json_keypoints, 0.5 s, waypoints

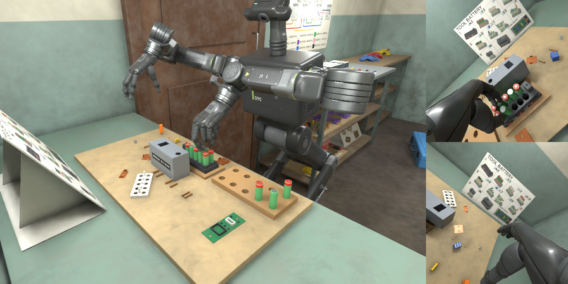R 488 -269 210, 0 0 -100, 100 0 0, 96, tips 15 -12 123, 21 106 124, 4 106 125, -13 107 122, -28 104 102. L 464 44 105, -2 -2 -100, -99 16 2, 23, tips 15 -28 124, 24 -66 125, 6 -66 125, -10 -41 63, -22 -40 57. Base. Camera 952 608 468, -61 -67 -43, -74 68 -1
{"right": {"points": [488.4, -269.5, 330.4, 430.0, -269.5, 210.6, 546.0, -269.5, 210.2], "thumb": [15.0, -12.0, 123.1], "index": [21.1, 105.6, 124.2], "middle": [4.0, 106.3, 125.3], "ring": [-12.5, 106.7, 121.6], "little": [-28.1, 104.4, 102.2]}, "left": {"points": [466.2, 45.5, 224.9, 442.6, 47.0, 105.4, 485.0, 40.1, 104.6], "thumb": [15.0, -27.6, 123.8], "index": [24.2, -65.7, 125.0], "middle": [6.2, -65.6, 125.1], "ring": [-10.4, -41.3, 62.7], "little": [-21.6, -40.3, 56.7]}, "base": [0.0, 0.0, 0.000]}

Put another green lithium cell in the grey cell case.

{"right": {"points": [488.1, -268.9, 330.7, 429.8, -269.0, 210.8, 545.8, -269.0, 210.6], "thumb": [14.9, -12.0, 123.1]}, "left": {"points": [474.5, 140.5, 242.6, 448.9, 136.2, 122.7, 498.7, 142.3, 122.4], "thumb": [14.8, -23.8, 124.1], "index": [24.2, -69.2, 124.8], "middle": [6.2, -69.3, 125.0], "ring": [-10.4, -40.1, 65.5], "little": [-21.7, -39.8, 58.2]}, "base": [-0.1, 0.0, 0.000]}
